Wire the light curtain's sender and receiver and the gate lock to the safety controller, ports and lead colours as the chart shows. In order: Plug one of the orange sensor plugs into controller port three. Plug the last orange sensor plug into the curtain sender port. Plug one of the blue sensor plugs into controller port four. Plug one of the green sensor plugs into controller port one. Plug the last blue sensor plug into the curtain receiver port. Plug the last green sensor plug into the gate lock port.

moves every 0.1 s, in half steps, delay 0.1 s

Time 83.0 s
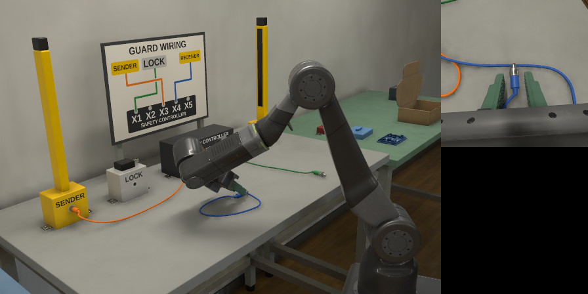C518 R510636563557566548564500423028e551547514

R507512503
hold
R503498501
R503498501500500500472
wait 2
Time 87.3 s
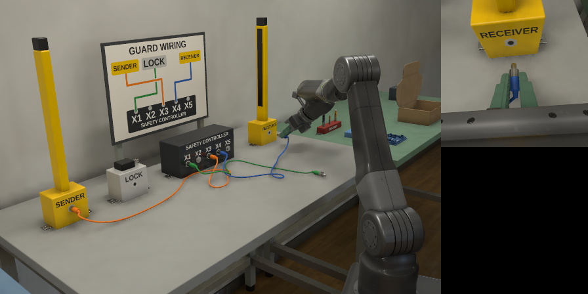C518 R555630681445568549567501574013e591551567

hold
R501498497
hold
hold
R499498496
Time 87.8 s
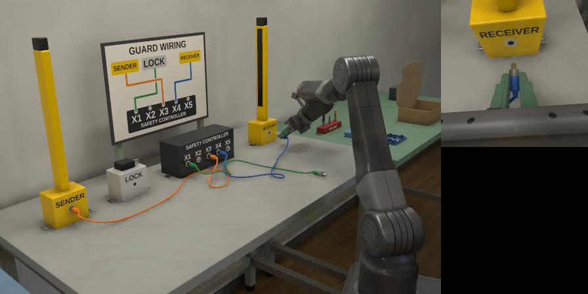C518 R555630681446568549567501574013e591551566

hold
hold
R499496498
R491492504
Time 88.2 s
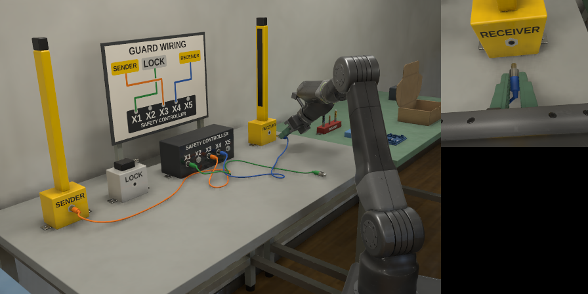C518 R555630681446568549567501574013e591551566

R483488511503498501500
R479490516
R479494516
R481496515501500502500
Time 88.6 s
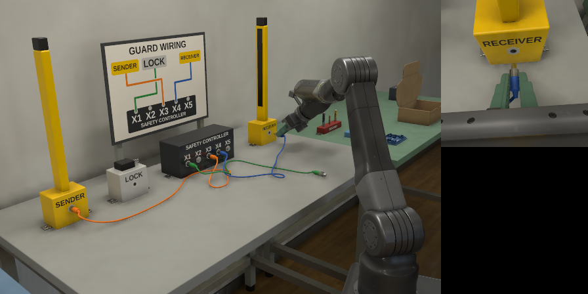C518 R551628684445567549567500574013e589553568

R486496512
R488496508
R488498508
R488498508
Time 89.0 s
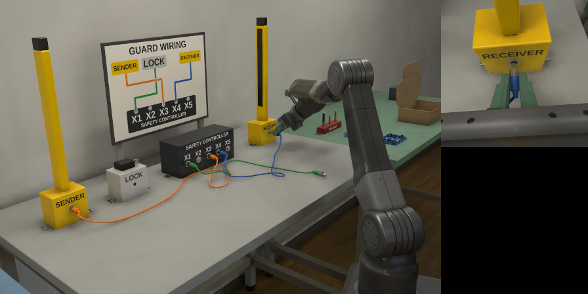C518 R549628686444567550567500574013e588554570

R488496508
R487498509
R484498508504498502500
R482498509
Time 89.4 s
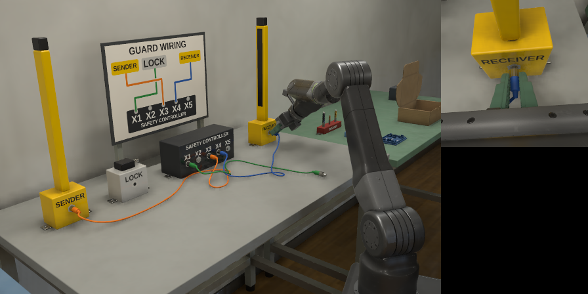C518 R547628688445567549567500574013e587555571

R480498513
R484498508502500503500
hold
hold
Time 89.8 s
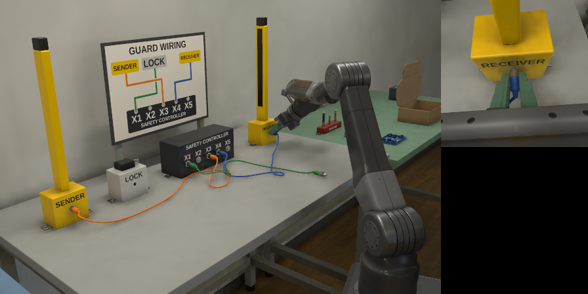C518 R546628689445567549567500574013e587556572

R493498500502500503500
R503498493501500502500
R503496493
hold
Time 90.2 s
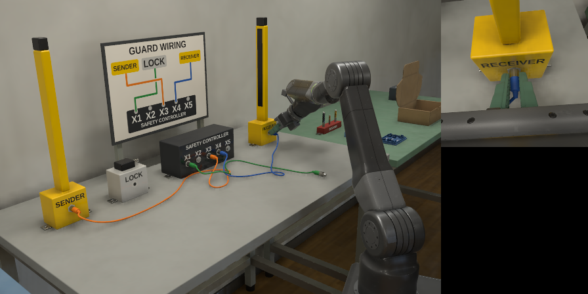C518 R546628689445567550567500574013e587555572

R500496493
hold
hold
R499496496
R498496497500498500516
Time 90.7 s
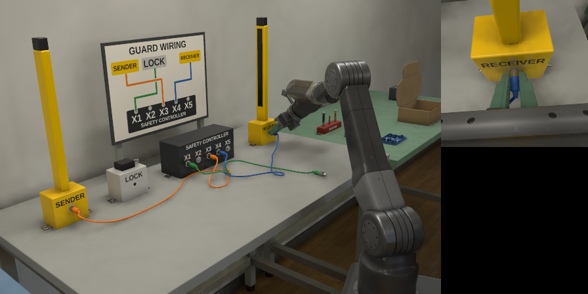C518 R546628689445567550567500574013e587555572

hold
R498496497
hold
R502498499
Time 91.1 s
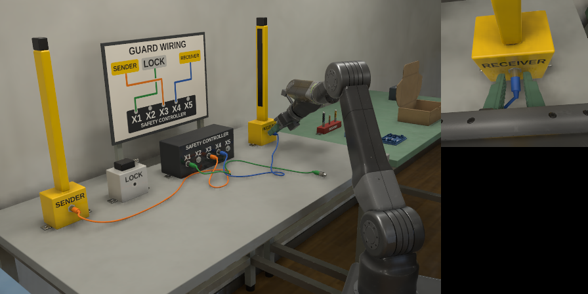C518 R546628689445567550567500574029e587555572

hold
hold
hold
R513478487
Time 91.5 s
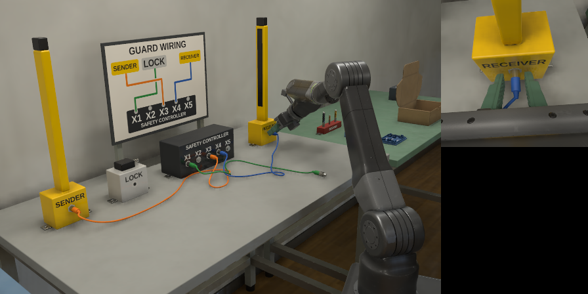C518 R546628689444567550567500575029e587555572

R522462476500504500500
R524462475500516500500
R520476480499528498500
R517482479498534497500
